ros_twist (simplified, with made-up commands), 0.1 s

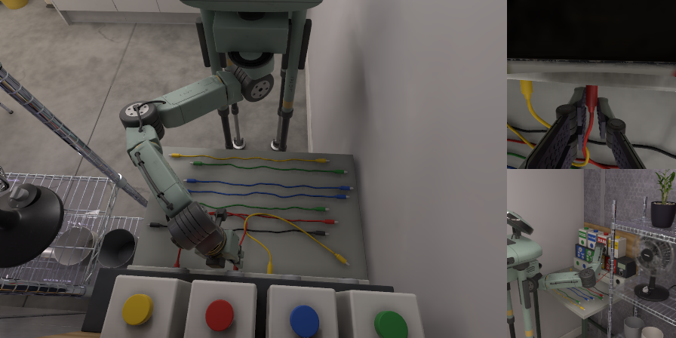R 763 -14 72, 9 26 -96, 1 -97 -26, 12. Base. Camera 865 54 802, -45 -4 -89, -6 100 -2

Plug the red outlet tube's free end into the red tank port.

twist: {linear: {x: 0.043, y: -0.002, z: -0.006}, angular: {x: -0.01, y: -0.06, z: 0.00}}
gripper: {position: 0.000}
cmd_vel: {linear: {x: -0.004, y: -0.001}, angular: {z: 0.00}}
